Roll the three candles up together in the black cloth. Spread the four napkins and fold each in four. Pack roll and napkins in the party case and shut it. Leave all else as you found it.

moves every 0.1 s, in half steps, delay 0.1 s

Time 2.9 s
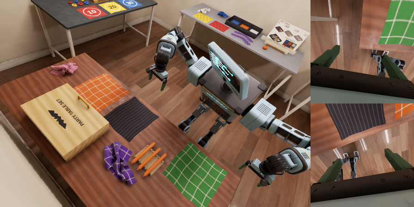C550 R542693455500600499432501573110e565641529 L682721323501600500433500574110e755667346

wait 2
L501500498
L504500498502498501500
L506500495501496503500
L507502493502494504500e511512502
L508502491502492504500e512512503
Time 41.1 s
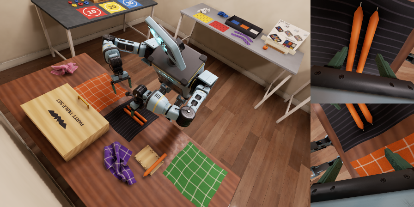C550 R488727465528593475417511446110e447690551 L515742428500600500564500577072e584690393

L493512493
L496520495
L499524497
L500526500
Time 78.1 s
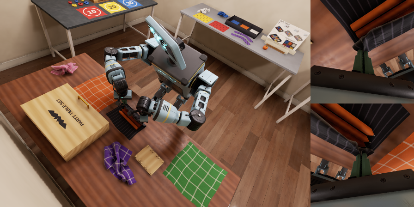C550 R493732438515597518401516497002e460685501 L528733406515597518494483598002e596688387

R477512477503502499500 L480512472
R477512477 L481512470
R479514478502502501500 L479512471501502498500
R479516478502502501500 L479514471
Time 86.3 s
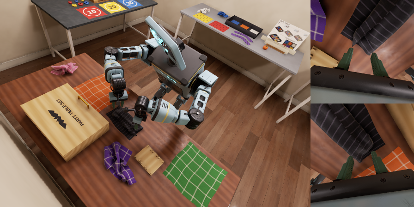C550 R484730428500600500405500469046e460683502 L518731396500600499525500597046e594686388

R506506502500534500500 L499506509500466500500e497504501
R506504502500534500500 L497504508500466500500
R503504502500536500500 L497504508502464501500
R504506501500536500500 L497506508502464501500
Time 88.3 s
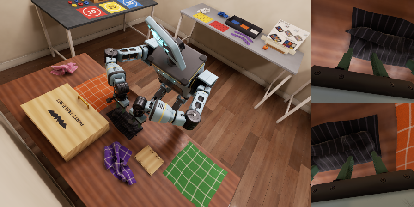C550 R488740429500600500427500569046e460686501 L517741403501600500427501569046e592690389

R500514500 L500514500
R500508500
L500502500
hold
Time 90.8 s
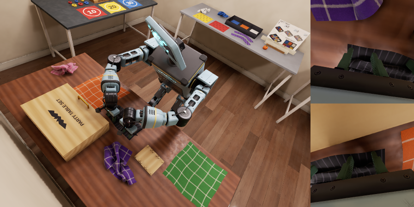C550 R475747414500600500427500569046e467691491 L503748387500600500427500569046e580693396

L500500500
hold
R500498500500500500460 L500498500500498500460
R501492498500500500460 L500490500500498500460
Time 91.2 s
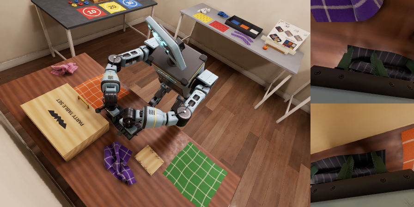C550 R475747414500600500427500569041e467691491 L503748387500600500427500568045e580694396

R504482498500500500460 L503480499500500500460
R505470496 L504470498500500500469
R508462496 L506462499
R513462502 L509462504
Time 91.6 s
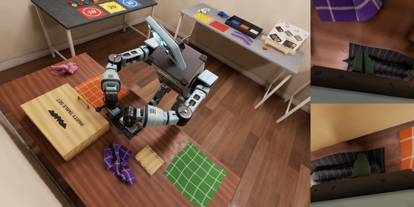C550 R476741413500600500427500569000e468688490 L504742386500600500427500568000e581691395

R519472511 L517472514
R525486524e485486519 L525486527e523488484
R530496535e478492529 L531494536
R532502539e478496529 L533500537
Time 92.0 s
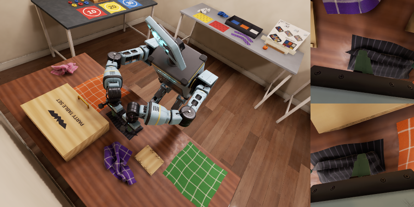C550 R480737417500600500427500569000e467686492 L508738391500600500427500568000e584689393

R531504533 L530504535
R522512525 L519514525
R513520513 L510520514
R504522505501500498500 L504522505
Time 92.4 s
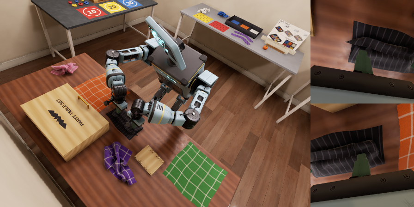C550 R486739423499600500427500569000e463687497 L513741397500600500427500568000e590690390

R500518500 L500516500
L501510498
L500504500
hold
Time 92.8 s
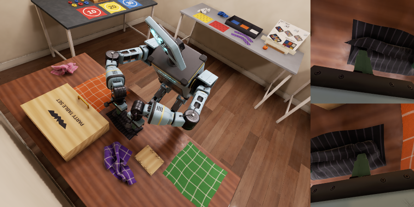C550 R486742423500600500427500569000e463688497 L514743397500600500427500568000e591691390

R500500500
hold
R500502500
L500502500
R500502500
R500504500 L500504500
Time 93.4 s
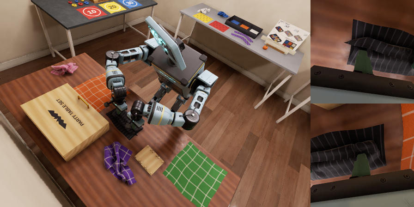C550 R486742423500600500427500569000e463688497 L514743397500600500427500568000e591691390

hold
R500502500 L500504500
R500502500
hold
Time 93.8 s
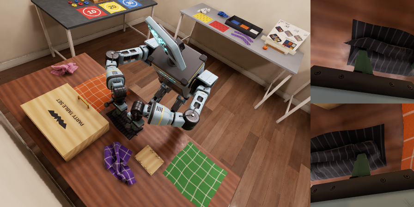C550 R486742423500600500427500569000e463688497 L514744397500600500427500568000e591692390

hold
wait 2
R500502500
L500502500
R500502500 L500504500
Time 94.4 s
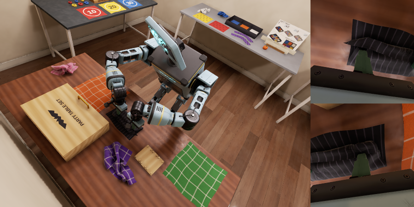C550 R486743423500600500427500569000e463689497 L514744397500600500427500568000e591692390

R500504500 L500504500
L500504500
R500504500
L500502500
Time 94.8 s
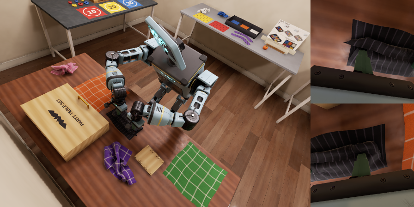C550 R486743423500600500427500569000e463689497 L514745397500600500427500568000e591692390

L500502500
hold
R500502500
hold
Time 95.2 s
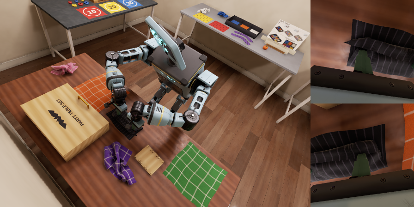C550 R486744423500600500427500569000e463689497 L514745397500600500427500568000e591692390

hold
hold
hold
hold
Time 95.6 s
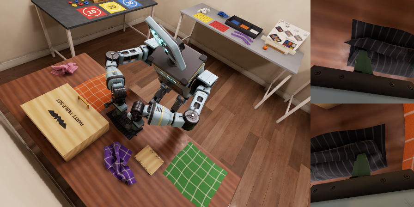C550 R486744423500600500427500569000e463689497 L514745397500600500427500568000e591693390

hold
L500502500
R502502501
R505502506 L505502503
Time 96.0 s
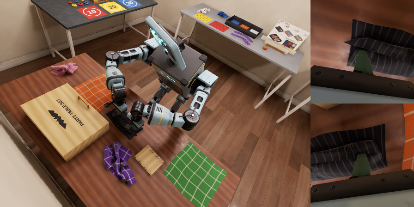C550 R486744423500600500427500569000e463689497 L514745397500600500427500568000e591693390

R508504510 L509502508
R511504512 L511502512
R513502513 L513504513
R513504513 L511504512
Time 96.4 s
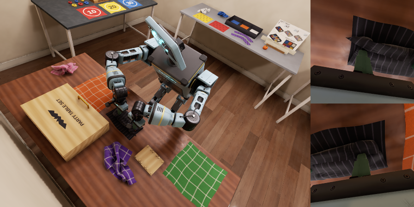C550 R488744425500600500427500569000e462689499 L516745399500600500427500568000e593693389

R511504512 L511502512
R511504512 L511504512
R511504512 L511504512
R513502513 L511504512
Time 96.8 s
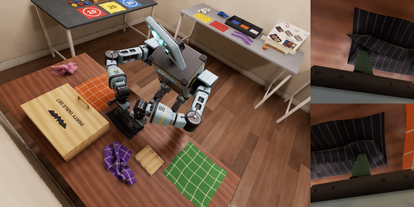C550 R490744428500600500427500569000e461689500 L518745402499600500427500568000e594693388

R511504512 L511504512
R511504512 L511504512
R511502512 L511504512
R513502513 L511504512
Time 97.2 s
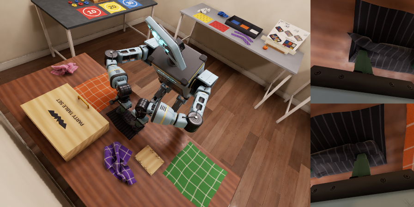C550 R493744431500600500427500569000e460689501 L520745405499600500427500568000e596693387

R513502513 L511504512
R511504512 L511504512
R511504512 L513504513
R511502512 L511504512
